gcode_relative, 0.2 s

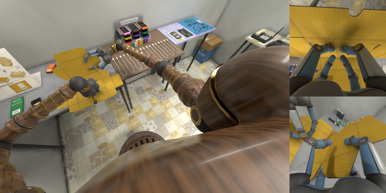R 813 90 945, -7 96 -28, 99 3 -14, 60, tips 0 -40 179, 42 -1 180, 0 40 179, -39 8 179. L 657 150 849, 51 2 -86, -64 67 -37, 29, tips 0 23 178, 25 -1 179, 0 -25 179, -25 0 179. Base. Head -26 61. Camera 93 -29 1497, 43 -22 -87, -44 -90 0

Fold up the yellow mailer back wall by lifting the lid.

T1 G91 G1 X-11.5 Y-0.4 Z3.0 A0.6 B-2.4 C0.0 S59.5
T1 M100 (ring) 0.4 -4.9 -0.6
T2 G91 G1 X0.0 Y0.0 Z0.0 A0.0 B0.0 C0.0 S44.1
